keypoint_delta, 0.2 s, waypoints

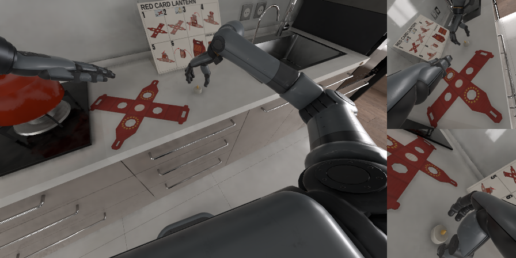R 20 373 553, 0 100 1, -90 0 45, 60, tips 17 9 123, 27 85 125, 6 86 125, -16 86 121. L -290 249 289, 1 100 0, -48 0 -88, 28, tips 58 -103 74, 33 -143 96, 6 -153 101, -22 -144 97. Base. Camera 1295, 0 79 61, 100 0 0

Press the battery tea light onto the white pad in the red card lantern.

R501524500493500504507500497t500504500i500495500m500495500r500495500 L500500500503500504498500496t500500500i500500500r500500500 B500500500
